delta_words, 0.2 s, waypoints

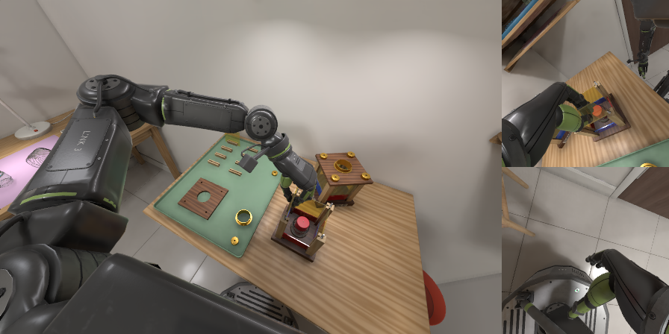R 267 980 -258, -37 77 52, 52 64 -57, 96, tips 15 -12 123, 21 106 124, 4 106 125, -13 107 122, -28 104 102. L 112 388 233, 2 100 -7, -90 5 44, 0, tips 15 -39 124, 24 -52 126, 7 -53 125, -10 -42 56, -22 -42 51. Base. Head 19 48. Camera 1424, 0 74 67, 100 0 0

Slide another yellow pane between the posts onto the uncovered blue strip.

R right 0i500500500r500500500 L down 2t501486495i498507497m499507497r500500500l500500500 B500500500
